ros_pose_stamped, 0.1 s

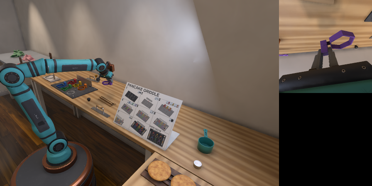R 583 -97 154, 58 10 -81, -18 98 -1, 17. Base. Camera -375 -1085 695, 74 52 -43, 58 -81 3
pose: {position: {x: 0.5834, y: -0.0966, z: 0.1542}, orientation: {x: -0.089, y: 0.947, z: 0.023, w: 0.309}}
gripper: {position: 0.0168}
base: {forward: 0.0000, left: 0.0000, turn_left: 0.000}

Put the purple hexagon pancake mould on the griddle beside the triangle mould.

pose: {position: {x: 0.5594, y: -0.0327, z: 0.1432}, orientation: {x: -0.190, y: 0.932, z: 0.060, w: 0.304}}
gripper: {position: 0.0000}
base: {forward: 0.0000, left: 0.0001, turn_left: 0.000}
